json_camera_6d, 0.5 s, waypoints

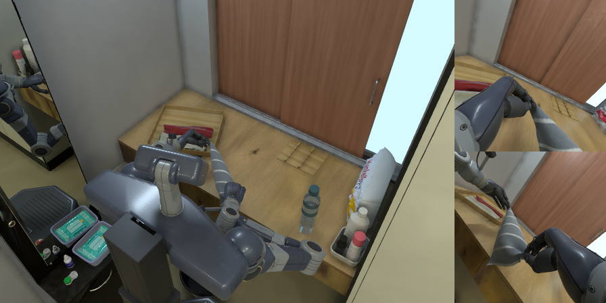R 16 173 1596, 8 26 96, 12 -96 25, 0, tips 17 46 121, 22 59 126, 4 55 124, -13 51 122, -28 53 109. L -90 -40 1802, 92 29 25, -10 81 -57, 0, tips 10 -53 121, 19 -45 123, 4 -57 130, -13 -47 122, -28 -49 110. Base. Camera 2235, -1 -70 -72
{"right": {"position": [0.016, 0.173, 1.596], "rotation": [-0.990, -0.099, 0.105, 0.123, -0.960, 0.252], "gripper": 0.000, "thumb": [0.017, 0.046, 0.121], "index": [0.022, 0.059, 0.126], "middle": [0.004, 0.055, 0.124], "ring": [-0.013, 0.051, 0.122], "little": [-0.028, 0.053, 0.109]}, "left": {"position": [-0.090, -0.040, 1.802], "rotation": [0.371, -0.505, -0.779, -0.099, 0.813, -0.574], "gripper": 0.000, "thumb": [0.010, -0.053, 0.121], "index": [0.019, -0.045, 0.123], "middle": [0.004, -0.057, 0.130], "ring": [-0.013, -0.047, 0.122], "little": [-0.028, -0.049, 0.110]}, "base": [0.000, 0.000, 0.000]}

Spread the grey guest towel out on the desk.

{"right": {"position": [0.039, 0.192, 1.625], "rotation": [-0.986, -0.115, 0.124, 0.141, -0.962, 0.233], "gripper": 0.000, "thumb": [0.018, 0.061, 0.114], "index": [0.020, 0.043, 0.120], "middle": [0.005, 0.050, 0.122], "ring": [-0.013, 0.051, 0.122], "little": [-0.028, 0.053, 0.109]}, "left": {"position": [-0.053, -0.026, 1.833], "rotation": [0.444, -0.482, -0.756, -0.113, 0.806, -0.580], "gripper": 0.000, "thumb": [0.018, -0.069, 0.113], "index": [0.019, -0.037, 0.120], "middle": [0.005, -0.041, 0.122], "ring": [-0.013, -0.047, 0.122], "little": [-0.028, -0.049, 0.110]}, "base": [0.000, 0.000, 0.000]}
